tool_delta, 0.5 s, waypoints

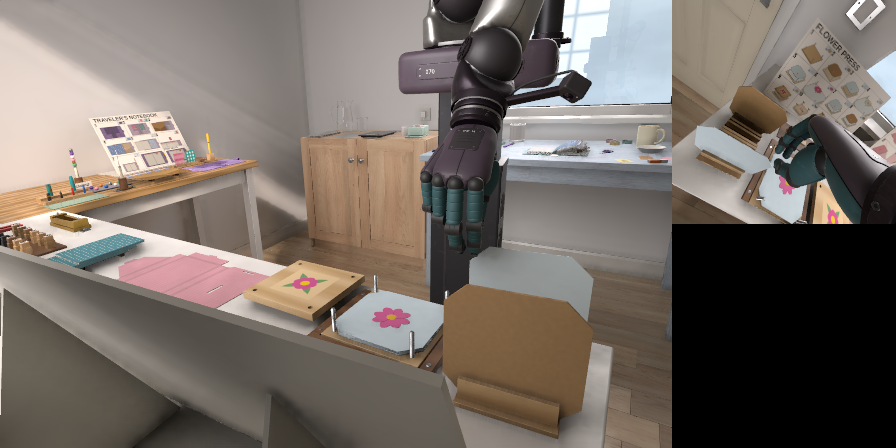R 150 186 466, 0 100 0, -53 0 -85, 6, tips 16 37 123, 23 58 125, 6 58 124, -10 40 65, -22 39 58. Base. Camera 331, -2 31 95, 100 6 0

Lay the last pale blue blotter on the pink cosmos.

R563487475500500496506t499496502i501503501m500502501r500500501l500500501 B500500500
